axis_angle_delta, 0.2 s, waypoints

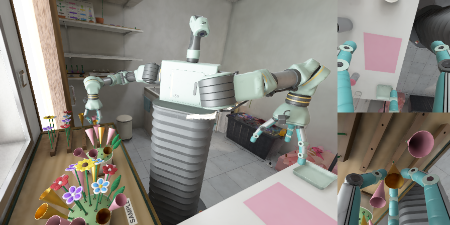R 161 -548 147, 0 0 -100, -79 62 0, 31, tips 0 -24 146, 20 12 147, -20 12 147. L 254 400 325, 0 0 -100, 0 -100 0, 142, tips 0 82 147, 71 -41 147, -71 -41 147. Base. Camera 837 201 591, -87 -33 -36, -38 92 8

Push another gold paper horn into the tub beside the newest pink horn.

right position: 0.0 0.0 0.5; gripper: 1.6; thumb: 0.0 0.2 -0.1; index: -0.3 -0.2 -0.1; middle: 0.3 -0.2 -0.1
left position: 0.0 0.0 0.0; rotation: -0.60 -0.80 0.05 0.1
base: 0.0 0.0 0.0
